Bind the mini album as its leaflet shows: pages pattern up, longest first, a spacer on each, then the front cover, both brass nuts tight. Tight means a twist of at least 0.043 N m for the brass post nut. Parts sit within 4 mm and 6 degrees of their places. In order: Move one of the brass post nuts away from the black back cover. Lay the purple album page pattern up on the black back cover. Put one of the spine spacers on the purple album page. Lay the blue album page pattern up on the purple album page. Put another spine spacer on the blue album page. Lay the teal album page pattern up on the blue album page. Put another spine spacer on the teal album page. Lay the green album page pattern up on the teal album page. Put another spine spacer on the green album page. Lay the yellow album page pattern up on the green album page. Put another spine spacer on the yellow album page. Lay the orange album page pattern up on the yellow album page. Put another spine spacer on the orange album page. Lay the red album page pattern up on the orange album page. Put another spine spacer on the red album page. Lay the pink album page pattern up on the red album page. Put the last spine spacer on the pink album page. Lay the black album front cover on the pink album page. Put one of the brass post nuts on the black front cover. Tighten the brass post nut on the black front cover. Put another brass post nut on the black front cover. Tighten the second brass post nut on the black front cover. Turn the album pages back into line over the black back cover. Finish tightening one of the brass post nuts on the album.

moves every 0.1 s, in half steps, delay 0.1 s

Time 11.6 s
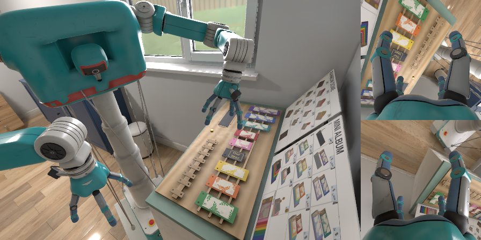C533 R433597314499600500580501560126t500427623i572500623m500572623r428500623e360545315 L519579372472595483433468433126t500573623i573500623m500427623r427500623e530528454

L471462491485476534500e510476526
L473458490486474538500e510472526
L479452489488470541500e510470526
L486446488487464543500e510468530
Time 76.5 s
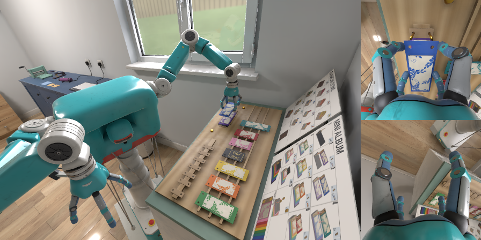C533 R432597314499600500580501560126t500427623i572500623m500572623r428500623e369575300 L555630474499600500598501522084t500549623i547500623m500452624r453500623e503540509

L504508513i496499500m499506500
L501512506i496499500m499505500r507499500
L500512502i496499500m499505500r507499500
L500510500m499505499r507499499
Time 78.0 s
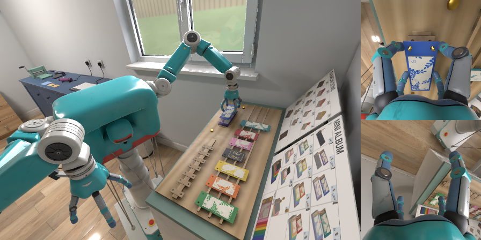C533 R432597314499600500580501560126t500427623i572500623m500572623r428500623e369575300 L556637476500600499598500522084t500549623i546500623m500452623r453500623e505542509

L498530502m500505500
L498522500
L500510502t500496500i494500499m500508499r507500499
L500502502t500494499r504500499
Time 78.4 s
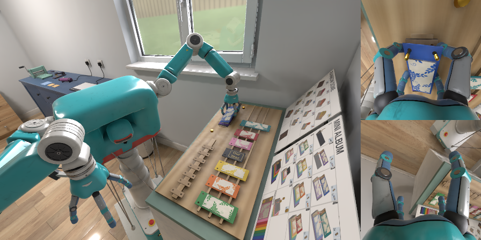C533 R432597314499600500580501560126t500427623i572500623m500572623r428500623e369575300 L556643476500600500598500522079t500548623i544500623m500455623r458500623e508545508

Lt500499500i501500500m500500501r499500500
Lm500499500r499500500
hold
Lt500499500i499500500m500501500r501500500
Lt500500499i499500500r500500499
Lt500502500i501500500m500499500r498500500
Lt500503500i503500500m500497500r497500500
Lt500504501i505500500m500495500r495500501
Lt500509500i512500500m500491500r486500501
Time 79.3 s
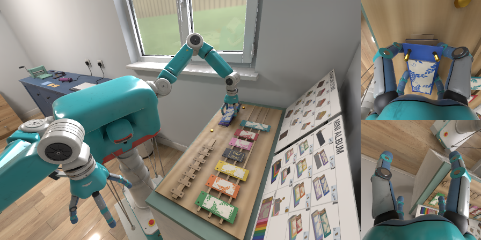C533 R432597314499600500580501560126t500427623i572500623m500572623r428500623e369575300 L556643476500600500598500522081t500548623i544500623m500454623r458500622e509545508

Lt500510500i509500500r484500500
Lt500505500r484500500
Lt500499500r495500500
Lr501500500
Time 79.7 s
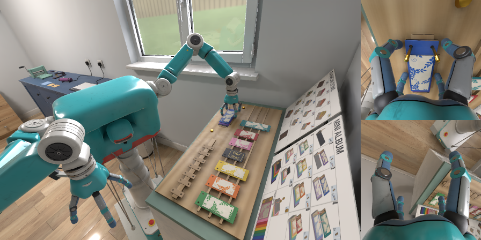C533 R432597314499600500580501560126t500427623i572500623m500572623r428500623e369576300 L556644476500600500598500522097t500557623i553500623m500447623r442500623e509545508

Lr504500500
Lt500499500
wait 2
L500486500t500507500i508500500m500492500r493500500
L500472500
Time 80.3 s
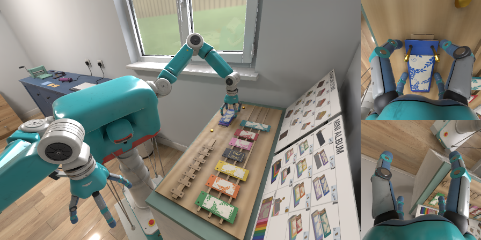C533 R432597314499600500580501560126t500427623i572500623m500572623r428500623e369575300 L556643476500600500598500522095t500555623i554500623m500446623r445500623e509545508

L498452500t500506500
L498438500
L497444495498496500500
L491460491498490500500
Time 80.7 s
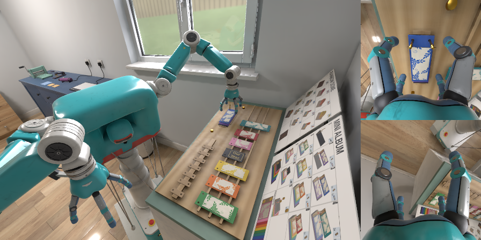C533 R432597314499600500580501560126t500427623i572500623m500572623r428500623e369575300 L555633476500600500598500522109t500562623i561500623m500439623r439500623e505541509

L485476477500478500500
L477488464500466500500
L471496451500454500500
L466498444500446500500
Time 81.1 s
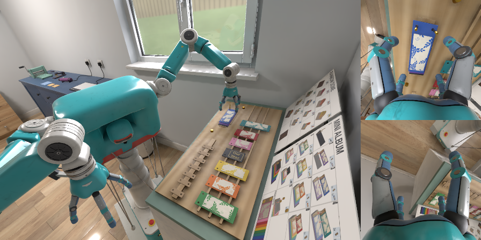C533 R432597314499600500580501560126t500427623i572500623m500572623r428500623e369575300 L552629470501600500591500541110t500562623i561500623m500439623r439500623e502539509

L463498440500442500500
L463498440500442500500
L461500437500442500500
L461504437500442500500
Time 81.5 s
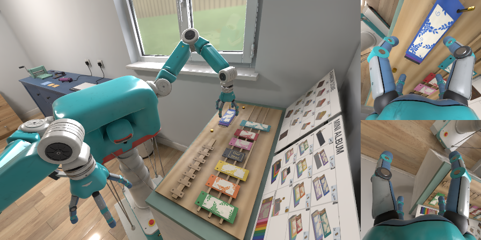C533 R432597314499600500580501560126t500427623i572500623m500572623r428500623e369575300 L544629457500600500566499575110t500562623i561500623m500439623r439500623e505538506

L463506440500442500500
L462506442498442500500
L461508439498440500500
L461508439500440500500
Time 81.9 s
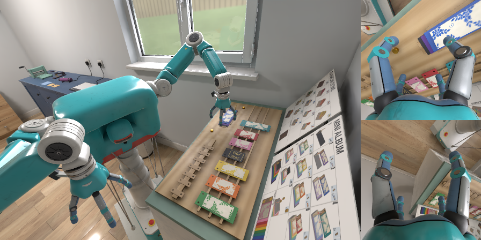C533 R432597314499600500580501560126t500427623i572500623m500572623r428500623e369575300 L536631444500600500530500595110t500562623i561500623m500439623r439500623e511543504

L463510440500442500500
L463510440500442500500
L463508440500440500500
L463508440500442500500e551604459
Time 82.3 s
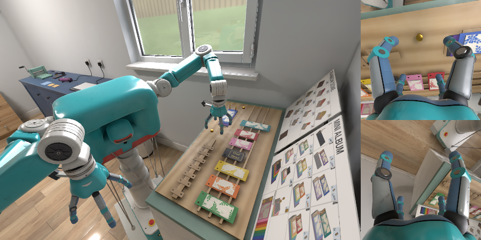C533 R432597314499600500580501560126t500427623i572500623m500572623r428500623e369575300 L528633431500600501487499599110t500562623i561500623m500439623r439500623e522560502

L461510439500442500500
L461510439500442498500
L460510441500442498500
L462508442500442500500
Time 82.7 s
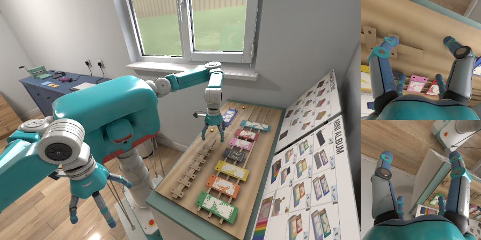C533 R432597314499600500580501560126t500427623i572500623m500572623r428500623e369575300 L520635418500600501447500585110t500562623i561500623m500439623r439500623e532581491

L466506446500448500500
L471506455500456500500
L479504468500468500500
L487502482500480500500
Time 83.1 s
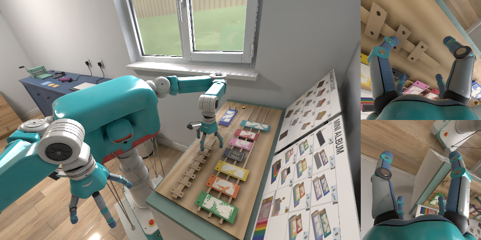C533 R432597314499600500580501560126t500427623i572500623m500572623r428500623e369575300 L513637407500600501420499560110t500562623i561500623m500439623r439500623e535592476

L493500493498490500500
hold
hold
hold
Li502500500m500499500r497500500
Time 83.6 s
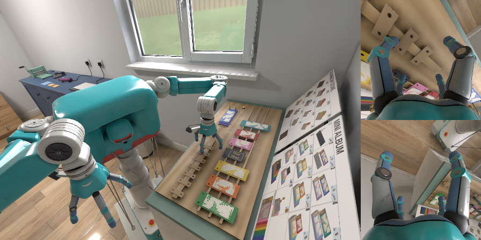C533 R432597314499600500580501560126t500427623i572500623m500572623r428500623e369575300 L512638405500600500417500555110t500562623i561500623m500439623r439500623e536594473

Lt500503500i511500498m500496500r492500499
Lt500507500i524500493m500493500r478500494
Lt500509500i525500491m500491500r472500489
Lt500508500i522500488m500493500
Lt500504500i514500491m500496500r487500492
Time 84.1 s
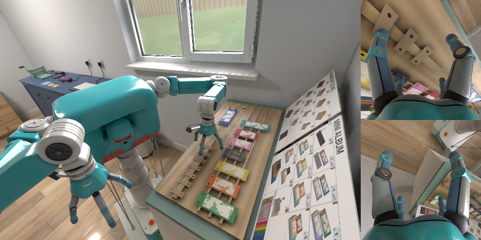C533 R432597314499600500580501560126t500427623i572500623m500572623r428500623e369575300 L512638405500600500417500555124t500569623i582500618m500431623r419500618e536594473

Lr492500494
hold
hold
L498504502t500491500i501500499m500509500
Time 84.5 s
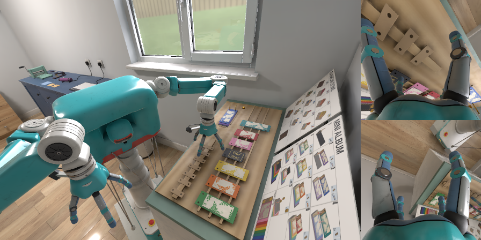C533 R432597314499600500580501560126t500427623i572500623m500572623r428500623e369575300 L512638405500600500417500555126t500573623i595500609m500427623r405500609e536594473

L498510502t500488500m500512500
L498516502500498498500t500489500m500511500
L500518502t500492500m500511500
L500514502t500494500m500511500
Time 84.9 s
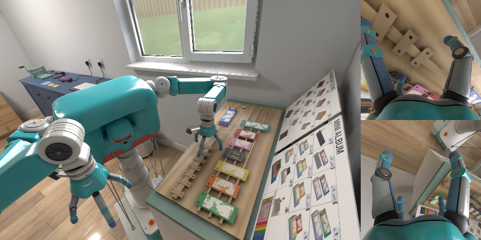C533 R432597314499600500580501560126t500427623i572500623m500572623r428500623e369575300 L512640405500600500416500555109t500561623i596500609m500439623r404500609e536595473

L500510502500500500500t500495500m500511500
L498506502t500494500m500511500
Lt500493500m500505500
Lt500493500m500504500
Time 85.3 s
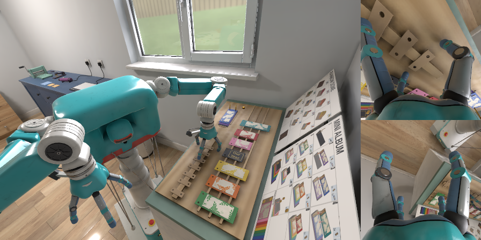C533 R432597314499600500580501560126t500427623i572500623m500572623r428500623e369575300 L512643405500600500416500554089t500554624i596500608m500451623r404500609e535596473

Lt500492500m500504500
Lt500503500m500503500
Lt500503500m500501500
Lt500495500m500508500
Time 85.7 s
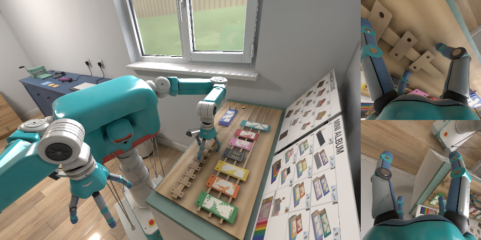C533 R432597314499600500580501560126t500427623i572500623m500572623r428500623e369575300 L511643405500600500416500554077t500547624i596500608m500456624r404500609e535596473

Lt500489500m500512500
Lt500489499
Lt500489499m500506499
Lt500497499i499500501m500505499
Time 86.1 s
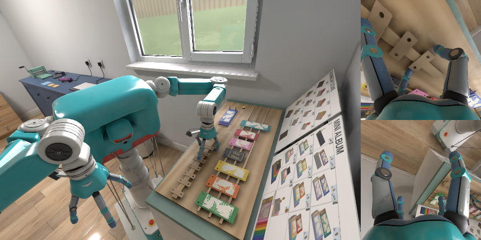C533 R432597314499600500580501560126t500427623i572500623m500572623r428500623e369575300 L511643405500600500416500554061t500540624i596500608m500465624r404500609e535596473

Lt500498500i497500503m500505499r502500501
Li496500504m500506499r502500502
Lt500498500m500504499r503500502
Lt500497499i499500501r504500503
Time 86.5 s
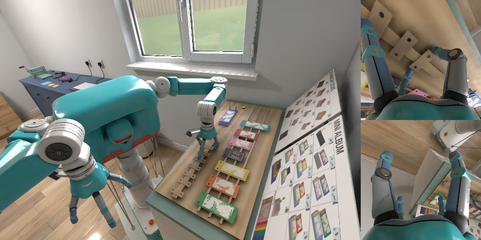C533 R432597314499600500580501560126t500427623i572500623m500572623r428500623e369575300 L511643405500600500416500554055t500537623i594500610m500468623r405500610e535596473

hold
Lr502500502
hold
L500492502
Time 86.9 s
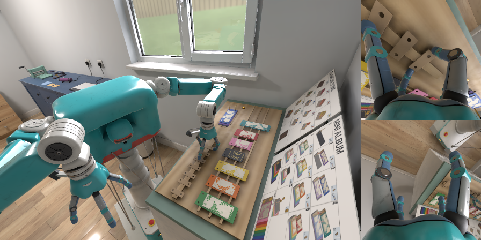C533 R432597314499600500580501560126t500427623i572500623m500572623r428500623e369575300 L511643405500600500416500554055t500537623i593500612m500468623r409500613e535596473

L500482502
L503474507r499500499
L513472520
L526474540
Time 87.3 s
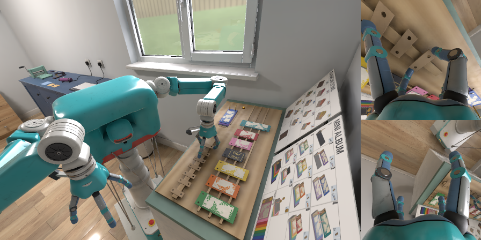C533 R432597314499600500580501560126t500427623i572500623m500572623r428500623e369575300 L512641406500600500416500554055t500537623i593500611m500468623r409500613e535595474

L539478565r501500500
L548480582
L553480589
L555480589
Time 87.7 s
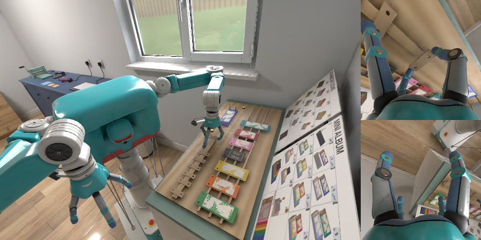C533 R432597314499600500580501560126t500427623i572500623m500572623r428500623e369575300 L520636418500600500416500554055t500537623i593500611m500468623r410500613e532582490

L557480590
L557478590
L555476589e420366508
L557478590
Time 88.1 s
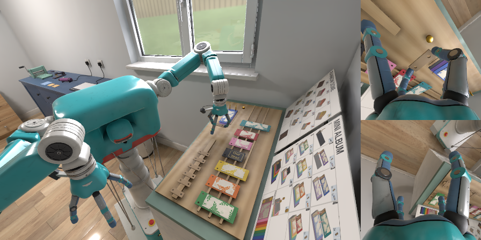C533 R432597314499600500580501560126t500427623i572500623m500572623r428500623e369575300 L532633437500600501416500555055t500537623i593500611m500468623r410500613e518552502

L559482592
L557486592500502500500
L556492594
L557496592
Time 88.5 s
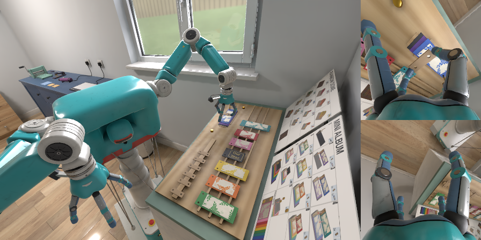C533 R432597314499600500580501560126t500427623i572500623m500572623r428500623e369576300 L544629456500600500416500555055t500536623i593500611m500468623r410500613e506537504

L556500594
L551500589
L545500576
L537498562
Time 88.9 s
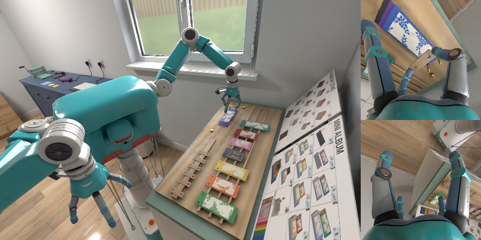C533 R432597314499600500580501560126t500427623i572500623m500572623r428500623e369576300 L556630476500600500417500555055t500536623i593500611m500468623r410500613e504537506

L526498542
L514498524
hold
hold
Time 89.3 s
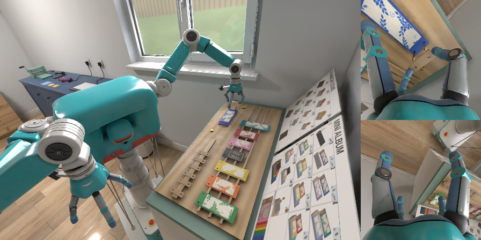C533 R432597314499600500580501560126t500427623i572500623m500572623r428500623e369576300 L563630485500600500417500555055t500536623i593500611m500468623r410500613e504539507

hold
L500498502
L500498502
hold
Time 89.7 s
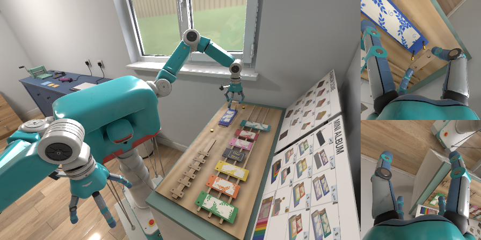C533 R432597314499600500580501560126t500427623i572500623m500572623r428500623e369576300 L563630485500600500417500555055t500536623i593500611m500468623r410500613e505539507

hold
L493502493
L490506488
L491510491
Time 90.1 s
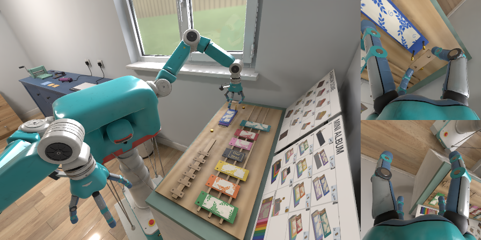C533 R432597314499600500580501560126t500427623i572500623m500572623r428500623e369576300 L562630485500600500417500555055t500536623i593500611m500468623r410500613e505539507

L495512495498500500500
L498514498
L500512500
hold
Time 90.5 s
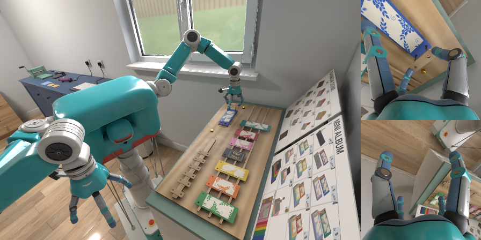C533 R432597314499600500580501560126t500427623i572500623m500572623r428500623e369576300 L561633483500600500417500555055t500536623i593500611m500468623r410500613e505540507

hold
hold
L498490502
L500482502
